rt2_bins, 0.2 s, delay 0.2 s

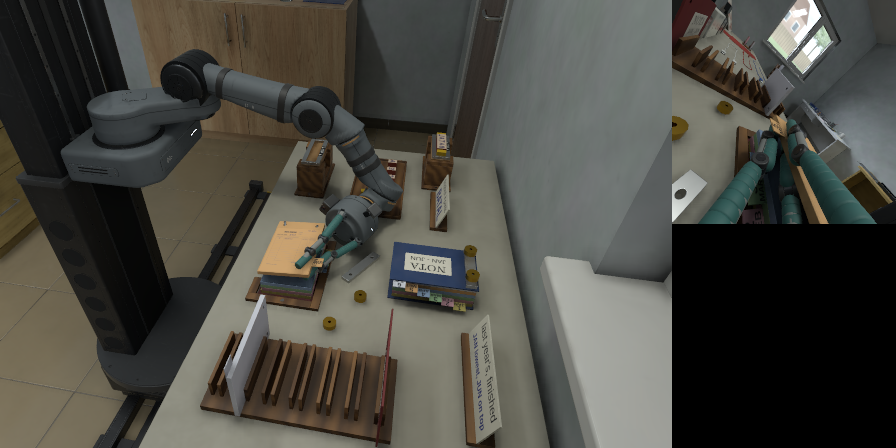R 509 -232 61, -44 -90 -5, -10 0 100, 14. Base. Camera 664 -827 655, -12 77 -62, 99 17 2

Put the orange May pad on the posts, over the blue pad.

0 128 128 128 128 128 128 207 128 128 128
